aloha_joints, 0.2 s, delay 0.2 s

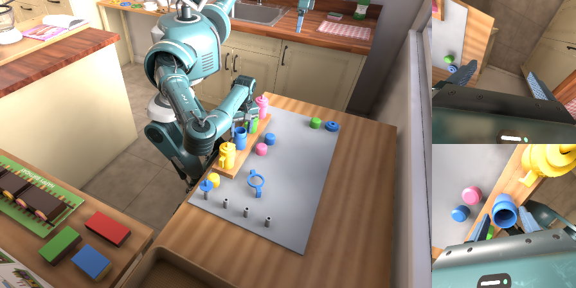R joints 76 53 -85 137 -100 92 136, 302 -171 110, 0 0 -100, -80 -59 0, 62. L joints -22 126 27 89 123 -91 15, 430 416 341, 0 0 -100, 0 100 0, 110. Torso joints 366. Base. Camera 454 -975 791, -22 70 -68, 95 31 0
[-0.376, 2.198, 0.472, 1.552, 2.147, -1.596, 0.254, 1.00, 1.324, 0.929, -1.485, 2.383, -1.750, 1.603, 2.380, 0.57, 0.366, 0.000, 0.000, 0.000]

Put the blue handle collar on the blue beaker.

[-0.376, 2.197, 0.471, 1.552, 2.147, -1.596, 0.254, 1.00, 1.338, 0.926, -1.471, 2.385, -1.726, 1.615, 2.384, 0.57, 0.366, 0.000, 0.000, 0.000]
